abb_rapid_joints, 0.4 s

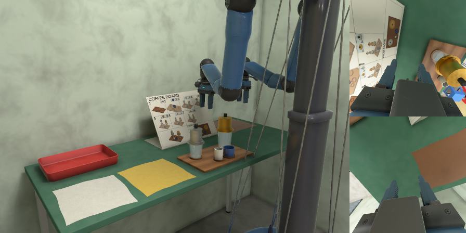R joints -7 5 108 0 -113 -78, 452 -174 211, 0 0 -100, 100 -10 0, 50. L joints -17 4 108 0 -112 -63, 439 107 212, 0 0 -100, -99 -17 0, 50. Torso joints 842. Base. Camera -791 1008 552, 84 -48 -26, -50 -87 -1
T_ROB_R: MoveAbsJ [-6.6,4.5,108.0,0.0,-112.7,-77.8], vmax, fine, tool0;
T_ROB_R: g_MoveTo 50.4;
T_ROB_L: MoveAbsJ [-16.7,4.5,108.2,0.0,-112.5,-63.5], vmax, fine, tool0;
T_ROB_L: g_MoveTo 50.4;
Set_torso [842.4];
Set_base [0.0,0.0,0.0];

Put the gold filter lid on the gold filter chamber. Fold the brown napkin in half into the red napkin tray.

T_ROB_R: MoveAbsJ [-7.4,4.6,108.2,-0.3,-112.8,-77.2], vmax, fine, tool0;
T_ROB_L: MoveAbsJ [-16.1,4.2,108.5,0.2,-112.4,-64.0], vmax, fine, tool0;
Set_base [8.3,-76.9,-3.8];
